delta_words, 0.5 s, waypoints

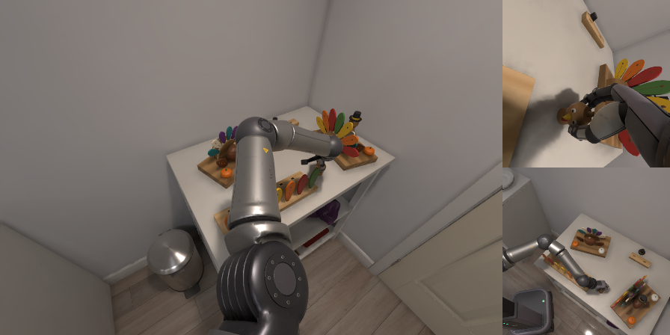R 284 560 569, 24 97 -2, 8 0 100, 34, tips 12 16 104, 20 63 105, 5 62 105, -9 34 52. Base. Head -78 45. Camera 1454, 0 71 71, 100 0 0

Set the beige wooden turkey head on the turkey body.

R left 44 up 46 away 8 ccw 11 close 14t501515497i499492499m500493498r500501497 E503500
